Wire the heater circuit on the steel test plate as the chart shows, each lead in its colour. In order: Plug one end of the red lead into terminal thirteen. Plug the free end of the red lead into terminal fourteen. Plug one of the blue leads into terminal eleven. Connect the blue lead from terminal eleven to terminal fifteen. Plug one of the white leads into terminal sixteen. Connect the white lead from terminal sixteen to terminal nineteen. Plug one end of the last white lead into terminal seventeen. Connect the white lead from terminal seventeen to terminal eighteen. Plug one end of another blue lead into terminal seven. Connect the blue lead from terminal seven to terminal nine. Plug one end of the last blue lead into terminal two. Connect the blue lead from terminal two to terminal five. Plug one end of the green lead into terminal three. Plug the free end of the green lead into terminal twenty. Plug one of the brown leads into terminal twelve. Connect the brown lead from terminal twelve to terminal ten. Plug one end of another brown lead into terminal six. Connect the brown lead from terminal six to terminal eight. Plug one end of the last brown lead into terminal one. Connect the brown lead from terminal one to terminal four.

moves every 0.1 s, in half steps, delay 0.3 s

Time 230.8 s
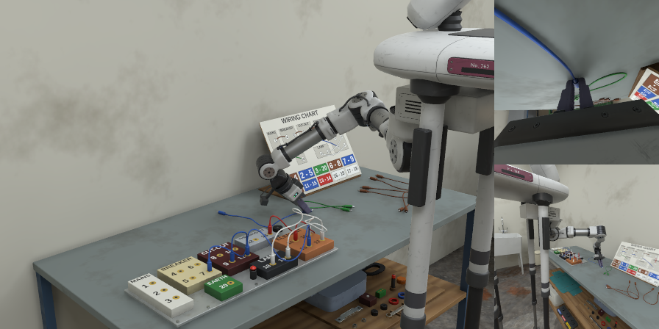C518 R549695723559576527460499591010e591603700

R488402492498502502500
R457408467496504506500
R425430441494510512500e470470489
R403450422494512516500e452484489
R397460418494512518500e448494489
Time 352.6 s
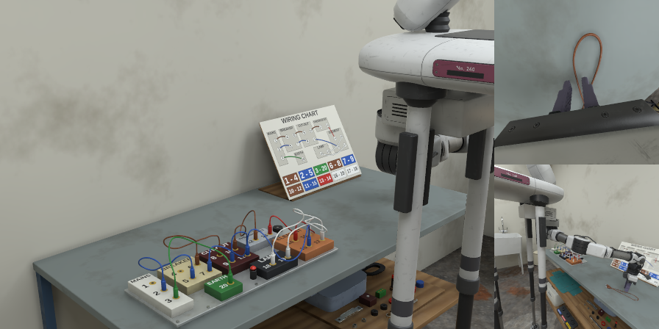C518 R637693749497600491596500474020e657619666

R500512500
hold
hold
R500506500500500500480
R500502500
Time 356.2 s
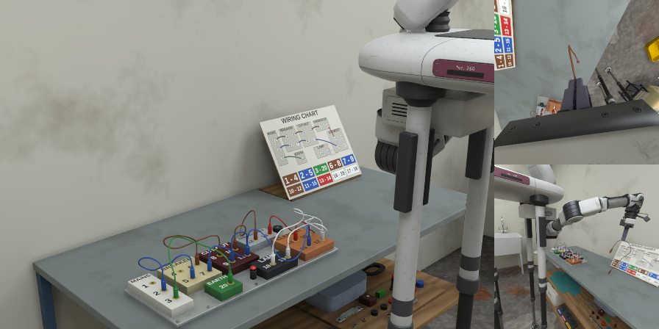C518 R629609731498600491596500473002e660575653

hold
R496500498
R480500488
R458502475500502500500e508508494
R431504461e508506492
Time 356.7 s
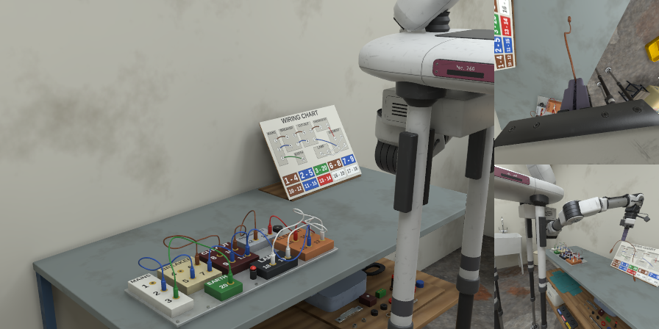C518 R629609730498600491596500473002e660575653

R405506450500504502500e504498492
R389512442500504502500e498500502
R381518442500504500500e494506512
R375528446500504502500e484504524
R373534452498506502500e473498532
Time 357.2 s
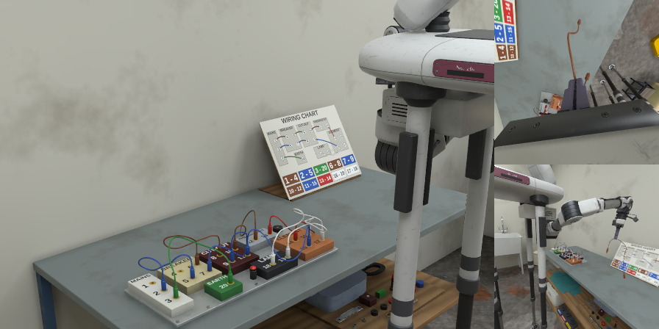C518 R609611720498600492596500471002e661576652

R375540456e463496539
R377546462500504502500e455498545
R377554468500504502500e451516557
R378560474500504502500e443538571
R380566480500504500500e433540573
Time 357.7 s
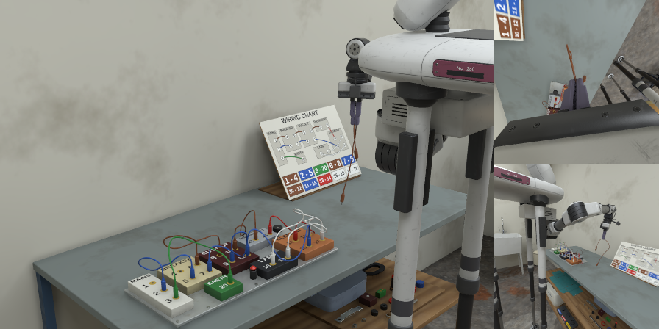C518 R577620707497600492594500467002e653575660

R382572484500504500500e423528565
R384574486500504502500e417522557
R386576490500504502500
R386578494500504500500
R386578494500504500500
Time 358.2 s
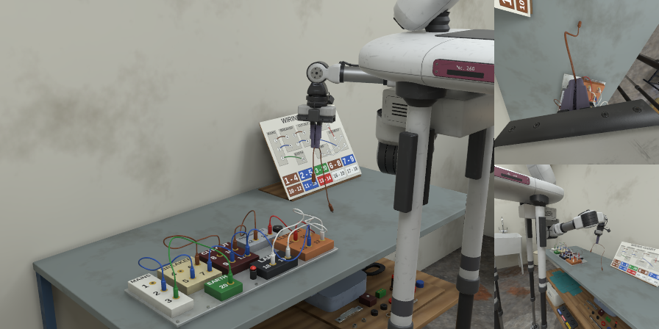C518 R546638701497600492593500464002e634583678

R384576490500504502500e397534538
R384572488502504502500e395534530
R384568488502504502500e392534522
R382566488500504500500e388538514
R378562484500504500500e382540506
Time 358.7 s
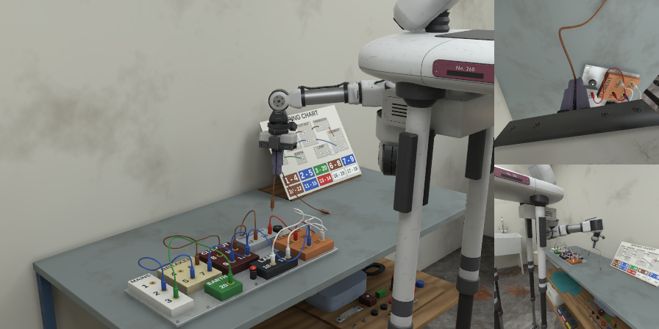C518 R516658698497600492592500460002e607592689

R376558482502506500500e378540496
R376552478e380536486
R374548476502504502500e378536476
R374546472500504502500
R378550472500506500500
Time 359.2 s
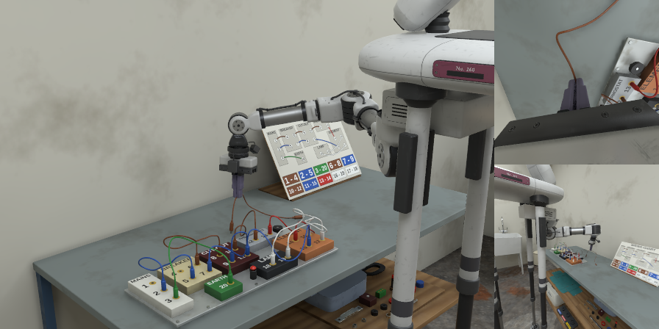C518 R484674693497600492590499457002e576602690

R390558476
R408562480502504500500
R440558489e435534455
R468548495
R488528502
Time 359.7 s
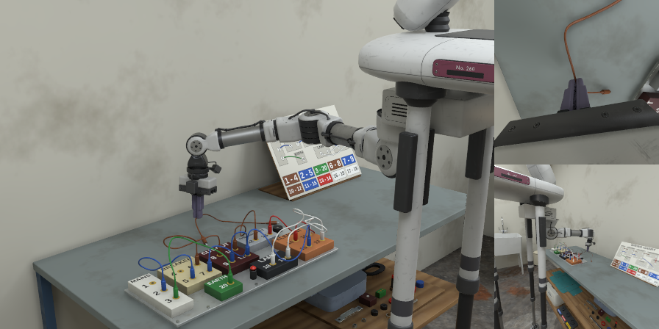C518 R454688685497600492588499453002e545615677

hold
hold
hold
hold
R500508500
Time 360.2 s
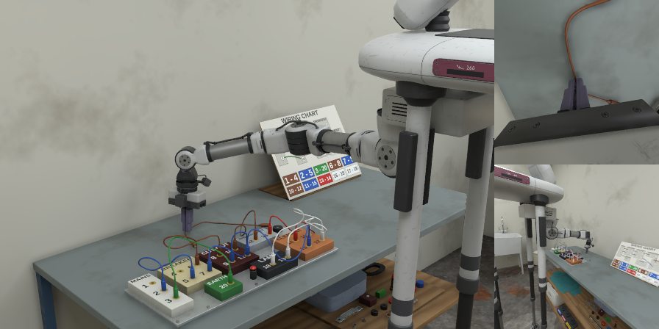C518 R450694685496600493588500453002e540618673

R500514500
R500512500
hold
hold
hold
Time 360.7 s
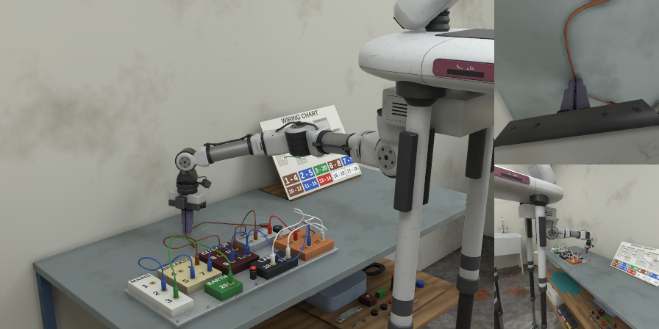C518 R450696685496600493588500453002e539619673

R500502500500500500524
hold
hold
hold
hold
hold
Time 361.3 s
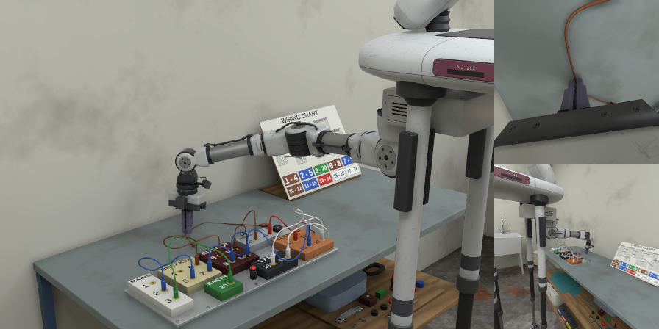C518 R450696685496600493588500453014e540620673

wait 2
R500486502
R500468502
R500448502
R500438502
R502444504e506464506
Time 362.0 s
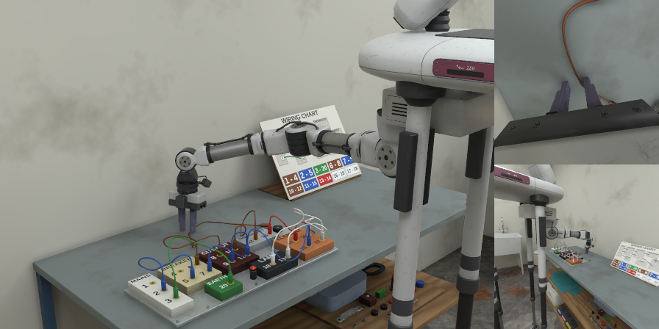C518 R450693685496600493588500453026e540618674

R502460502
R500480502
R500492500
hold
R500500500
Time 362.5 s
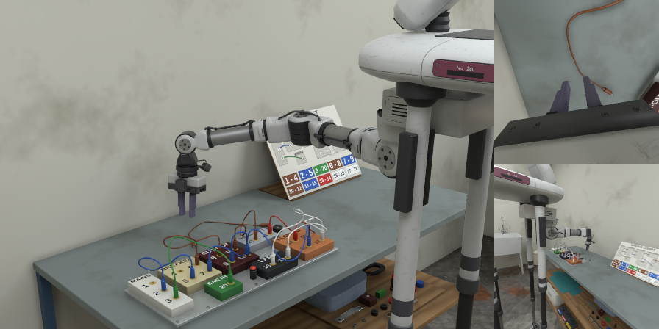C518 R450681686496600493588500453026e541611675

R500498500500500500505
R500486500
R500474500
R508474502496500504500
R514484502492498504500
R512492504494498504500
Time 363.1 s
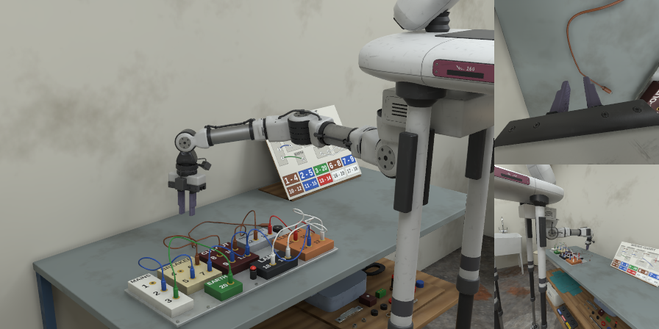C518 R450679686496600493588500453026e542610675

hold
hold
hold
hold
hold
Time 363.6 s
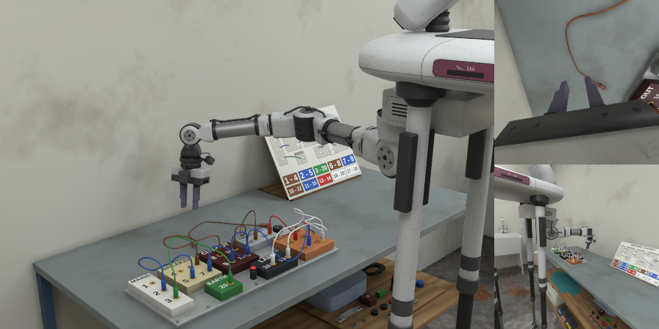C518 R452676686493599489589501454031e545609678

hold
hold
R500502500
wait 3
B500502500
B501507500
B502515500
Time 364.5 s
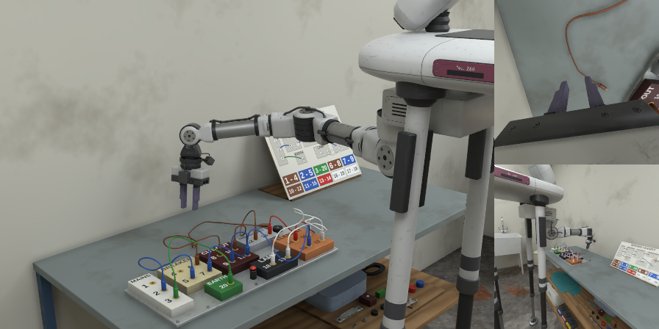C518 R452676686493599489589501454031e545610678

B503524500
B503531500
B504535500
B504538500
B504539500
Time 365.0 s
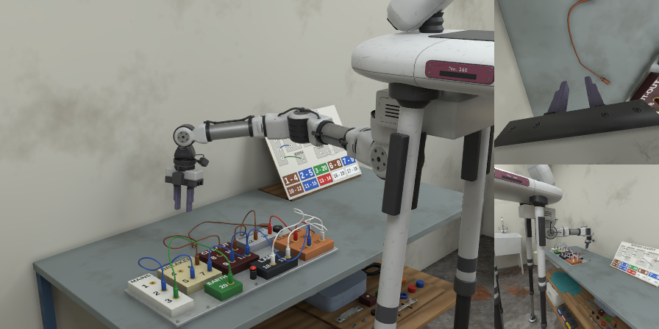C518 R445676681493599489589501454031e538610672

B504539500
B504536500
B504531500
B503525500
B502518500
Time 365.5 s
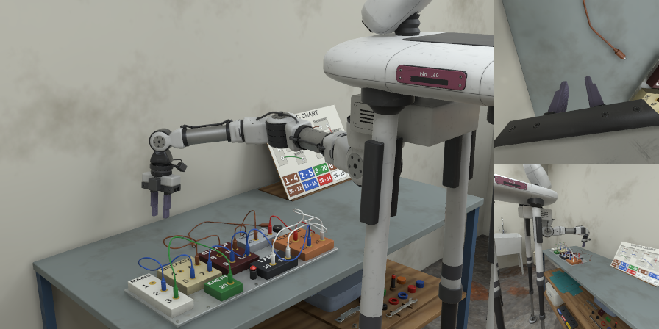C518 R428676668493599489589501454031e522610660

B501510500
hold
hold
hold
hold
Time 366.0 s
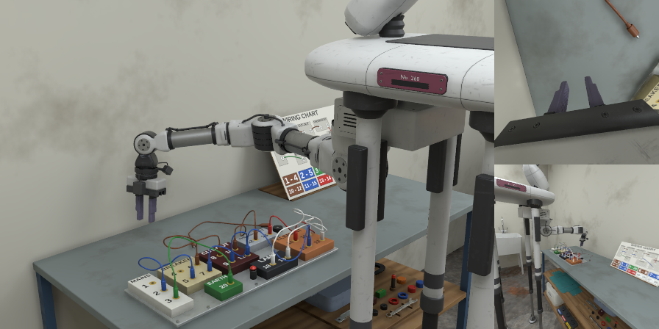C518 R422676664494599489589501454031e515610655

hold
hold
hold
R512502502494498504500
R528504506486496508500
R548508511476492512500
